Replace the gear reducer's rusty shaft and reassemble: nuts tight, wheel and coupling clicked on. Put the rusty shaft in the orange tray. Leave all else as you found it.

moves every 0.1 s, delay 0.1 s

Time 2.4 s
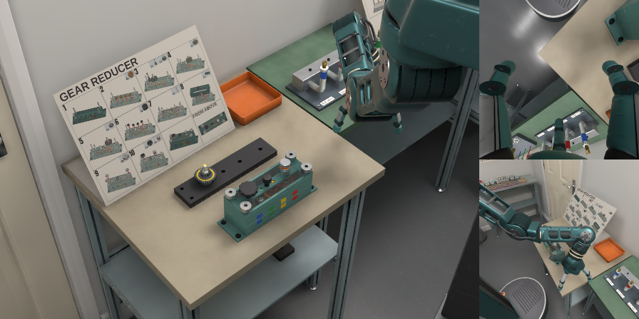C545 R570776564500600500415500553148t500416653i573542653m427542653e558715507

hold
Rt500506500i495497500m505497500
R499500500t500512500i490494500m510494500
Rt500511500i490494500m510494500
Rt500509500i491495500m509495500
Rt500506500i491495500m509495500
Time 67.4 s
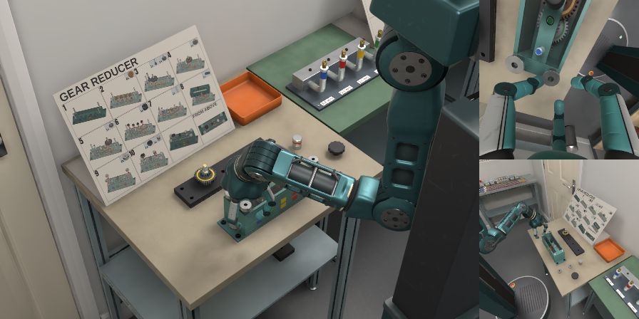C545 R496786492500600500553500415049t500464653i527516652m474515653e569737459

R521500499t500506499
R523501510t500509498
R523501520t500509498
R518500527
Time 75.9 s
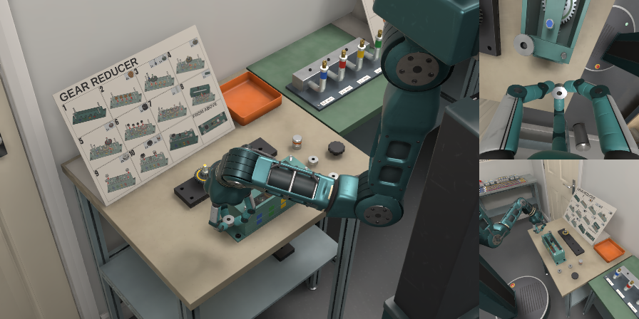C545 R484790487500600500538500408019t500483651i515509651m484509651e555737462

R494533493500516500500i478485485m521486486
R498527498500516500500i478485485m521486486
R500522500500515500500i478485485m521486486
R500515500500513501500i478485485m521486486
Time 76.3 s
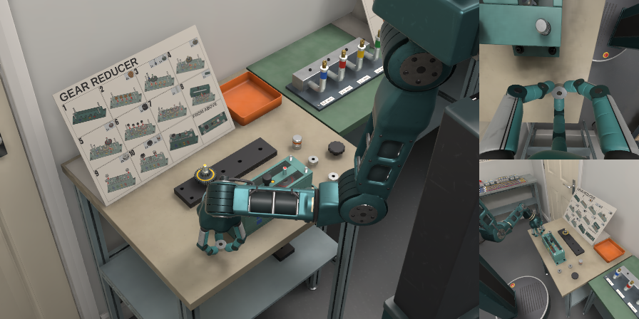C545 R482803485500600501516500401019t500483651i515509651m484509651e549736462

R500508500500510501500t500514493i483488489m516489490
R500503500t500505498i494496497m506496497
R500501500t500499500i501500500m499500500
Rt500499500
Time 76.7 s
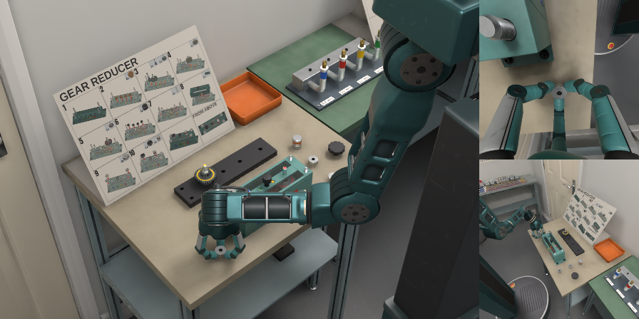C545 R482807485500600500504501400021t500482652i516509651m484509651e547736462

Rt500498500i501501500m499501500
Rt500498500i502501500m499501500
Rt500497500i503502500m497501500
hold
Rt500498500i502501500
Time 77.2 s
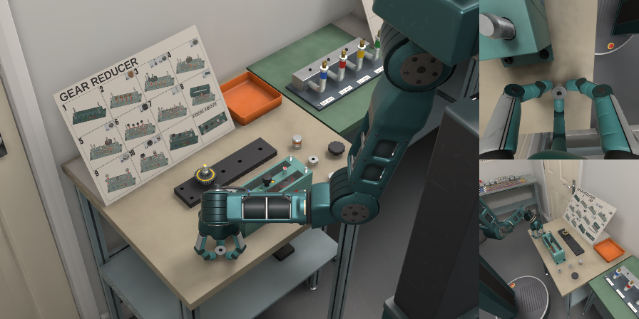C545 R482807484500600500504500400029t500477652i520512651m480511651e547736462

Rt500498501i502501501m498501501
Rt500498501m498501501
Rt500498500i502501501m498501501
Rt500498500
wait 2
R500493500499504500500i501500500
R500485500499508500500t500504499i496497499m504497499
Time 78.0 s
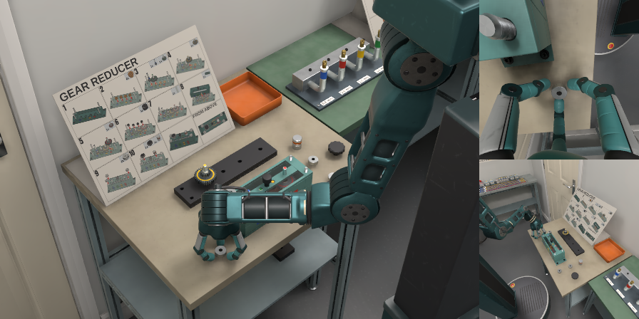C545 R482807484500600500503500400034t500474652i522512652m478513652e547736462

R500474501500512500500t500509497i489494496m510494496
R501465503500515500500t500501500i500500501m500500501
R503460512500515500500i504502501
R505459522500515499500m495503502
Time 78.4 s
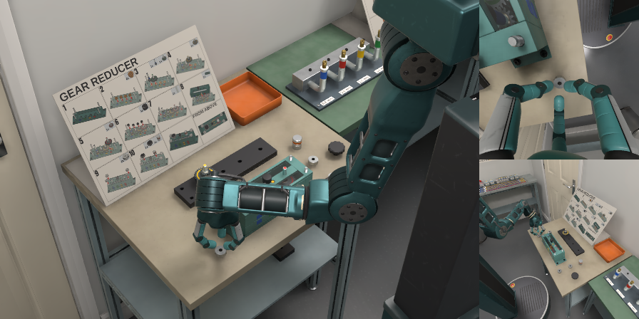C545 R482794486499600500484500401024t500479651i517510651m483510651e545735463

R508465534500516499500t500498501
R509473542500516499500
R509486542500516499500
R508499537500515499500
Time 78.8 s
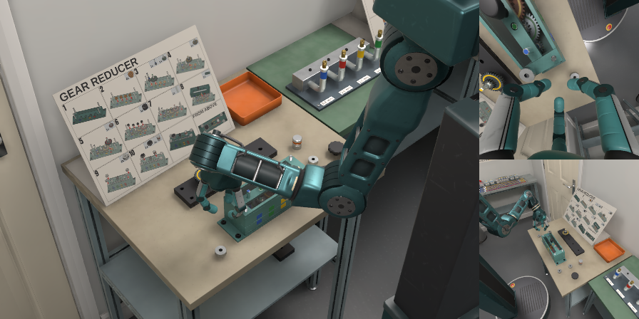C545 R485781499499600500464500407032t500476652i521512652m479512652e542734466

R506511526500515500500
R503517514501515500500t500503500i498499500m502499500
R501515505501513500500t500505500i496498500m504498500
R500510501501510500500t500505500
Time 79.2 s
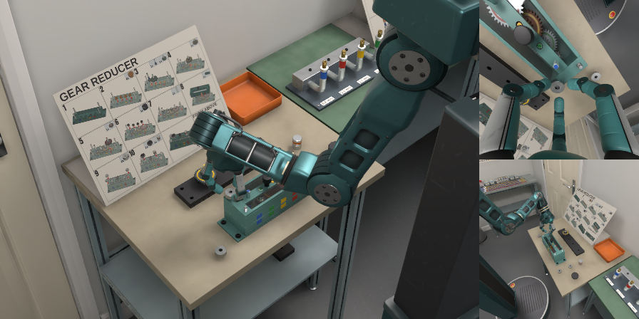C545 R487785511500600500441500419030t500477653i521512652m480512652e538733471

Rt500505500i496498500m504498500
R500501500t500500499i496498500m504498500
Rt500506497i494497497m506496497
Rt500517491i480489488m520488487
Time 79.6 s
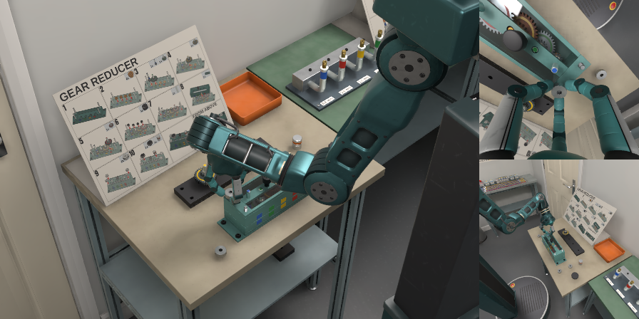C545 R487787511500600500436500423023t500480653i517510653m483510653e537733472

Rt500527485i469482477m531482476
Rt500530481i466480472m535480471
R500499500500497500500
R500500500500477500500t500529482m534480472
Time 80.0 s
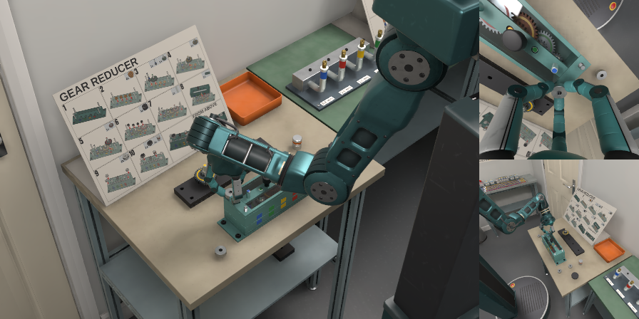C545 R487787511500600500437500422019t500483651i515509651m485509651e537733471

R500500499500456500500
R500499499500448500500
R500500499500446500500
R500500499500445501500
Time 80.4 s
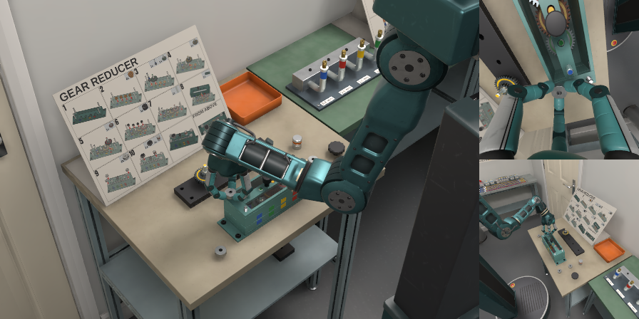C545 R487787511501600500505500400018t500483651i515509651m485509651e548736467

R500499499500449501500t500522488i473484481m527484481
R500499500501469501500t500508497i490494495m510494495
Rt500501499i501500500m499501500
R500501501499497502500t500500499i501501500m498501500
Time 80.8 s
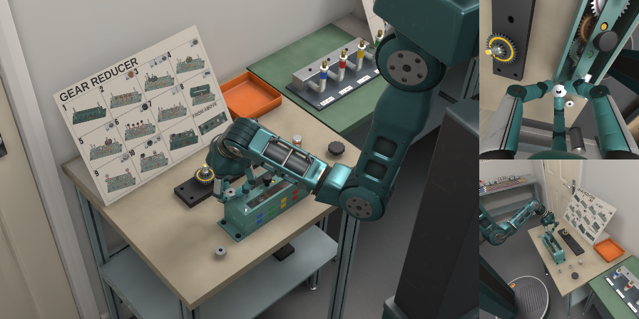C545 R487786511501600501551500414021t500480652i516509652m484509652e554736465

R500502501t500500499i501501500m498501500
Rt500499499i501501499m498501499
Rt500498500i502501499
Rt500498500
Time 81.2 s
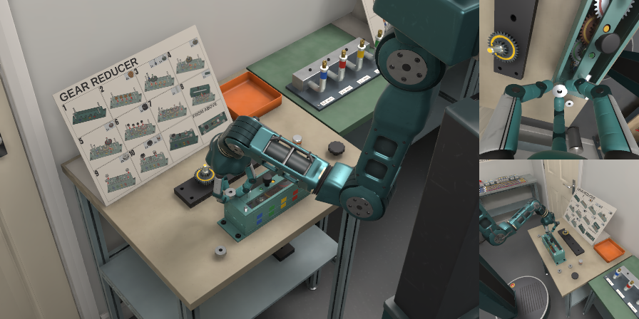C545 R487786511500600500552500415025t500479651i518510652m482510651e554736465

R501503500500504500500t500499500i502501499
R502503500499522500500
R501503499499542501500
R501503499499551501500
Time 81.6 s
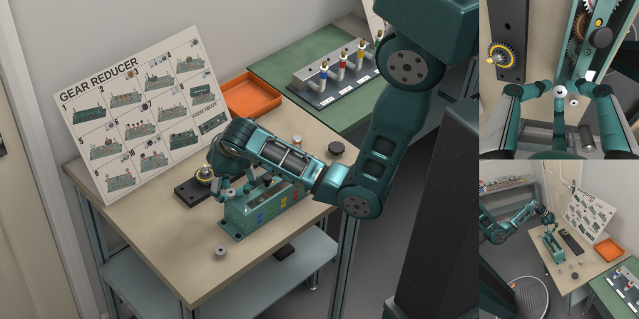C545 R487787511500600500522500403027t500478651i519511650m482511651e551736466

R500500500500550500500t500497500i504502501m496502501
R499498500500534500500t500492500i507504501m492504501
R499498499500517500500t500492500i507504501
R499499498500511499500t500494501i505503501m495503501
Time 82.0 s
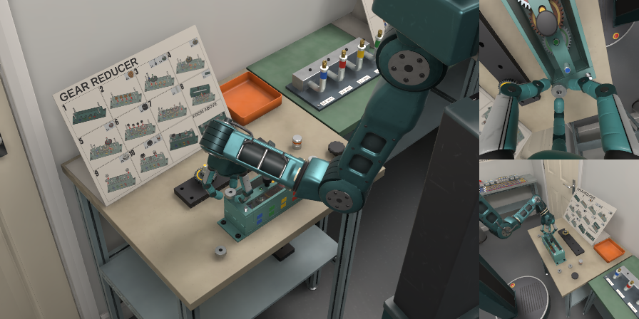C545 R487786511499600500473500404037t500473652i523513651m477513652e544735469

R499499497500511499500
R499500497500510500500
R499500498500508500500
hold
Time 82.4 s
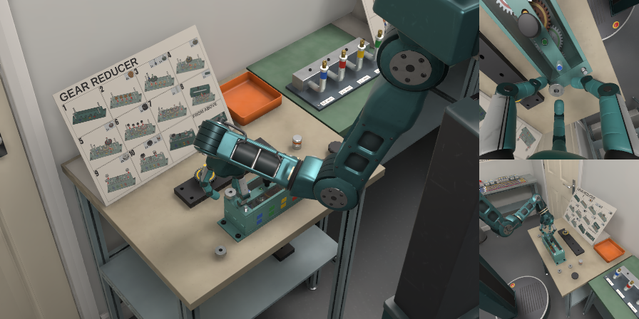C545 R487786510499600500457500410045t500469652i527515652m474515653e541734469

hold
hold
hold
hold
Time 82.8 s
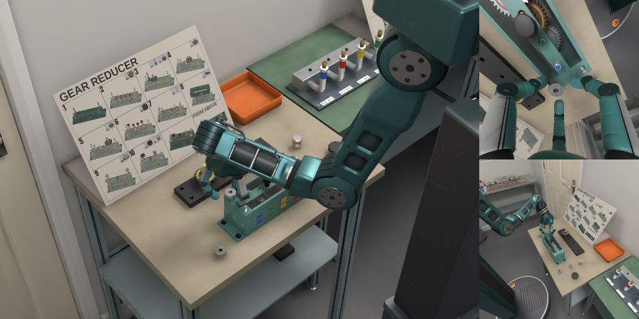C545 R487786510500600500456500410045t500469652i527515652m474515653e540734469

R497501495
R494503491
R489502494
R484500497
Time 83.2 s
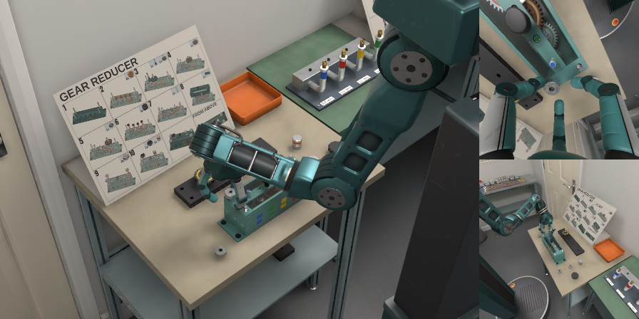C545 R485787508500600501456501410048t500464653i527515652m474515653e539733469

R484500492t500505499
R488500485t500507498
R498500480t500508498
R510500479t500509498
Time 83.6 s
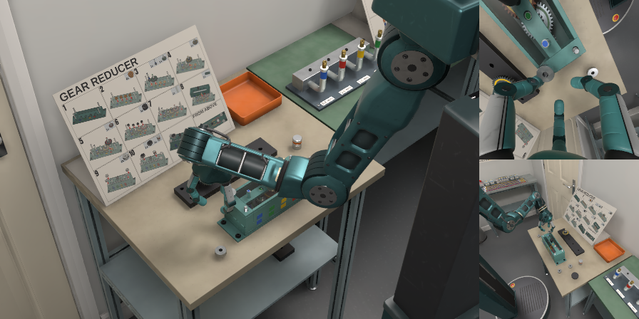C545 R479787503499600501457500410046t500467653i527515652m474515653e536733469

R521501487t500506499
R525500498
R519500509t500497501
R510501516t500494501
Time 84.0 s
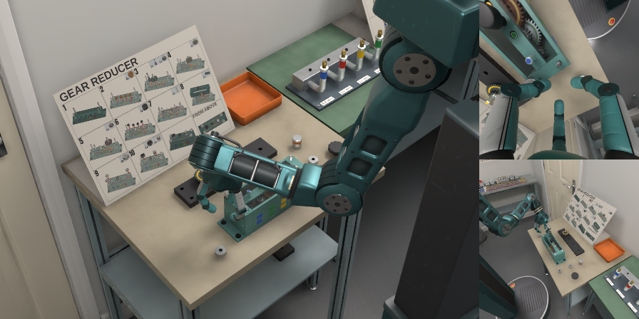C545 R487786500500600501457500410040t500476651i527515652m474515653e541734467

R499501519t500492502
R489501517t500491503
R480499512t500491503
R477500504
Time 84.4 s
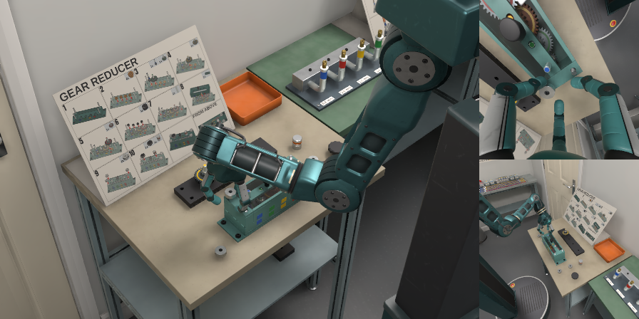C545 R485786507500600500456500410048t500464654i527515652m474515653e539733469

R481500494t500502499
R487500486t500505499
R499500481t500506498
R510500480t500509498
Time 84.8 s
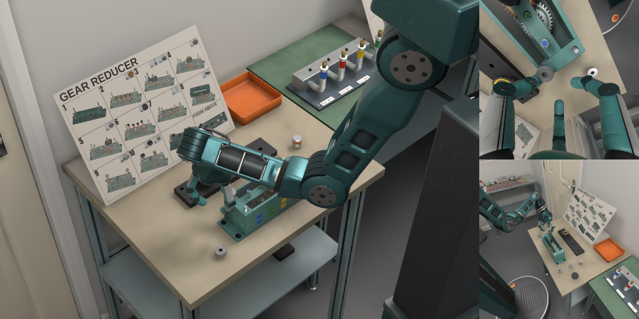C545 R479786504499600501457500410050t500461654i527515652m474515653e535732469

R521500486t500509498
R530501494t500507498
R524500506t500498501
R514501516t500494502
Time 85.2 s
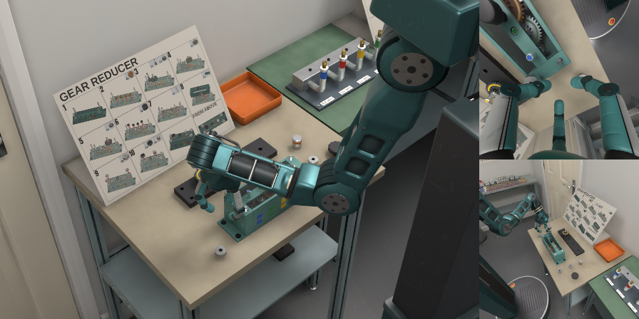C545 R487786501499600501457500410040t500477650i527515652m474515653e543735467

R500501520t500492503
R489501518t500490503
R479500513t500490503
R476501504t500496501
